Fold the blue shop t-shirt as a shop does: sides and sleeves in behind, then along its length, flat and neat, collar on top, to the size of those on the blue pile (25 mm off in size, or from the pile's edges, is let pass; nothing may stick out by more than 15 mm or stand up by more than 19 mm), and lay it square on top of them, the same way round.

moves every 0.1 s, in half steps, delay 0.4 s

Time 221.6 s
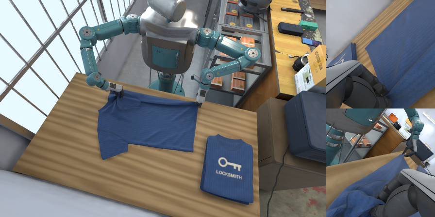C560 R434748416507600500600493502000t515536625i521550626m503550626e391679477 L568748402501600506516494599001t516465625i522450626m504450626e640682447

R497502501 L501500498
R496502501t504532485i498482491m502493495 L499502497t503467485i497520490m501508495
R492504499t501507496i500507500m501510499 L498504495t500492496i499498498m500490499
R489506500t500483500i500522501m501523501 L498506493t499515500i500477500m500477501
R487506502t500477500i500525499m500519499 L498506493t499521500i499476500m500480500
R485508501t500477501i500522499m500518500 L498508493t500523500i499475499m500481499
R485508501t500490500i500510499m500509500 L497510490502500501500t500510499i500489499m500491499
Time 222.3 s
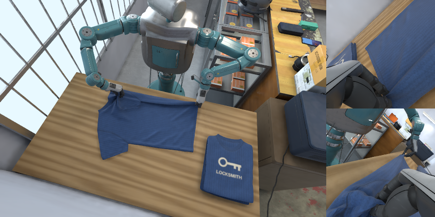C560 R434748417507600500600493502000t515536625i521550626m503551626e391679477 L568748401501600506516494599001t516465625i522450626m504449626e640682447

R485508501i500503500m500505500 L497510490t500502500i500497500
R485508501i500499500m500501500 L497508490t500499500
R485508501t500501500 L499508491
R487508502 L499506491
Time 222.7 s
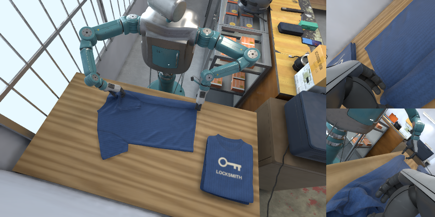C560 R431750417507600500600493502041t515518625i521575625m504573625e391680477 L568750400501600506516494599041t515482625i521425626m504426625e639682445

R489508500 L498506493
R491506501 L498504495
R494502500 L499502497
R496498499
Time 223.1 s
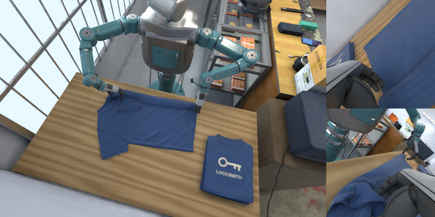C560 R428751417507600500600493502048t515515624i521578625m504578625e391681478 L567752398501600507516493599047t515485624i521422626m504422625e638683444

R498496499500502500500 L501498498
R498490499500506500500 L501496498
R498486499500508500500 L500492500
R496480499500508500500 L500488500
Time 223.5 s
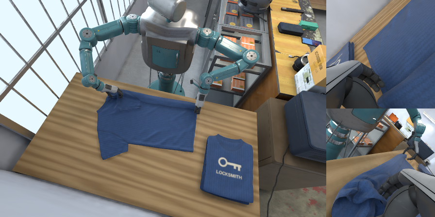C560 R426753417507600500600493502047t515516624i521578625m504578625e391682478 L567753397501600507516493599047t515484624i521422626m504422625e637683443

R495476496500510500500 L500486500
R493472495500514500500 L499484497
R493470495500516500500e493482514 L499484497
R492468493500518500500e493480512 L501482498e498488499
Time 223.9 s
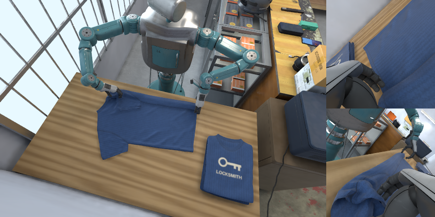C560 R426751417507600500600493499047t515516624i521578625m504578625e390681479 L567752396501600507516493599047t515484624i521422626m504422625e637683443

R492466493500518500500 L501480498
R491464490500520500500 L499478497
R492466486500524500500 L499478497
R492468480500528500500 L498478495
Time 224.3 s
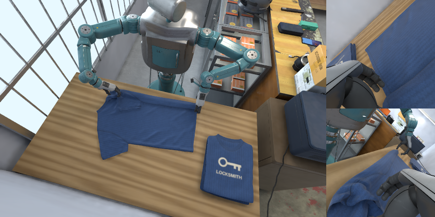C560 R424745416507600499599493489047t515516624i521578625m504578625e389678482 L567748396501600507516493599047t515484624i521422626m504422625e637682443

R491470478500532500500 L498478493
R491472473500534500500 L498478493
R490476469500536500500e501480504 L497478490
R490480464499536502500 L496480488498500499500
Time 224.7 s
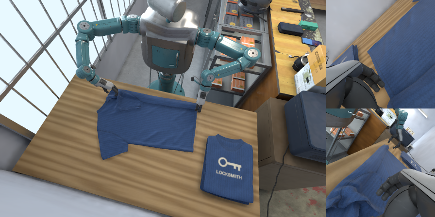C560 R423737414507600498596493474047t515516624i521578625m504578625e387675486 L567744396501600507516493599047t515484624i521422626m504422625e638680444

R491482461499536502500 L495482485
R492484459500536500500 L495486485498500499500
R492488457502538501500 L494486483497500501500
R493490455500538500500 L492488480497500501500
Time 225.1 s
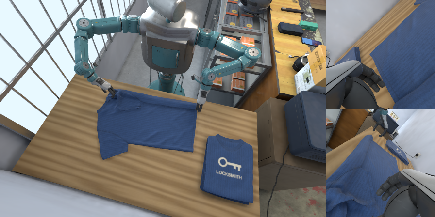C560 R420732408506600497587493451047t515516624i521578625m504578625e387672487 L566739394501600507516493599047t515484624i521422626m504422625e637679443

R493492455499538502500 L492488480
R491494454499538502500 L492490480498500499500
R493494455500536500500 L491492478
R492494457500536500500e515492476 L489494477497500501500
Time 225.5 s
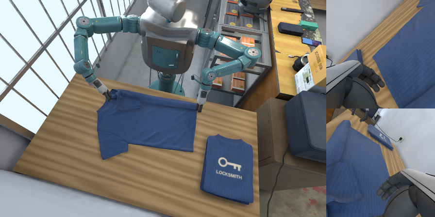C560 R419728399504600497570495429047t515516624i521578625m504578625e388668485 L565736391501600505516494599047t515484624i521422626m504422625e636677441

R492496457500534500500e515494476 L492494476497500501500
R494498459500534500500e517496470 L491496478
R495498460500532500500e518494473 L491498478497500501500
R495498462500532500500e519496471 L491498478
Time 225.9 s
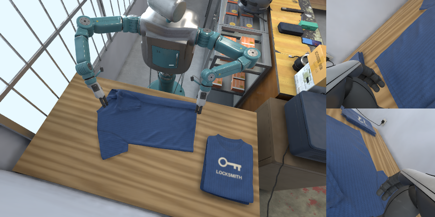C560 R417727389503600496548495412047t515516624i521578625m504578625e391665480 L563733386501600504516496599047t515484624i521422626m504422625e634677438

R496498464502530501500e522494470 L491496478498500499500
R495500466502528501500e520500475 L491498478498500499500
R496500469499526502500 L490498479497500501500
R495498473499524502500 L492498482
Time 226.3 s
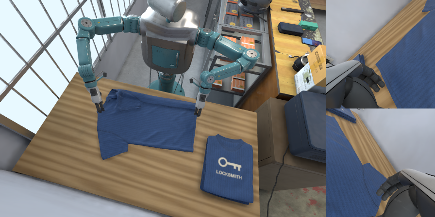C560 R415726380502600496525495403047t515516624i521578625m504578625e395663474 L561733381500600503515497599047t515484624i521422626m504422625e632676436

R496498475500522500500 L495500485498500499500
R498500476500520500500e515506482 L495500485498500499500
R497500480500516500500e513508481 L495500485
R497500484500514500500e512506485 L496500488
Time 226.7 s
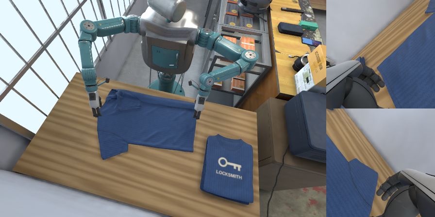C560 R414726373500600496504496400047t515516624i521578625m504578625e399663468 L559732376500600502516498599047t515484624i521422626m504422625e629675433

R498498487500510500500 L496500492
R499500491500508500500 L498498495
R499502496 L499500497
L499500497
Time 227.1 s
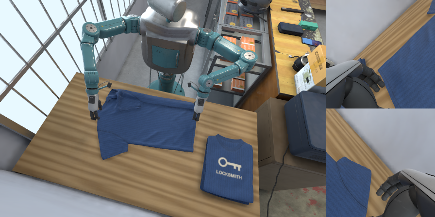C560 R413726368500600497489497401047t515516624i521578625m504578625e403663464 L558732373500600501515499599047t515484624i521422626m504422625e627675431

hold
hold
hold
B504501500
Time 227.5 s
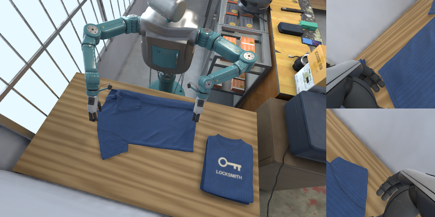C560 R413726366500600497483497401047t515516624i521578625m504578625e405664462 L558732372500600500516500599047t515484624i521422626m504422625e626675430

B515502500
L501502498 B530505500
L499504496500500500500 B543507500
R500504494 B552508500
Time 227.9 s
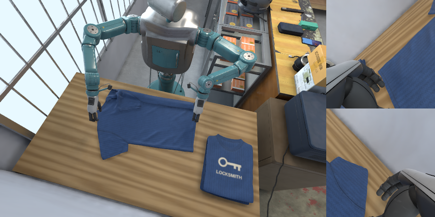C560 R413726366500600497483497401047t515516624i521578625m504578625e405664462 L557732371500600500515500599047t515484624i521422626m504422625e626675430

L501502498 B555509500
B553509500
B547507499
B536505499
